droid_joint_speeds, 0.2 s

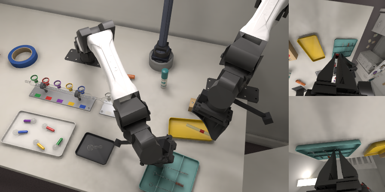R joints 42 47 65 41 63 -44, 432 99 18, 0 61 -79, -100 -3 -2, 10. L joints 17 -14 117 55 85 -82, 353 238 134, 34 -20 -92, 92 -14 36, 9. Camera 715 130 776, -56 -16 -81, -27 96 0

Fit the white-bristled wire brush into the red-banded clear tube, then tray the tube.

[-0.03, -0.06, -0.15, 0.27, 0.00, -0.06, 0.99, 0.00, 0.00, 0.00, 0.00, 0.00, 0.00, 0.91]
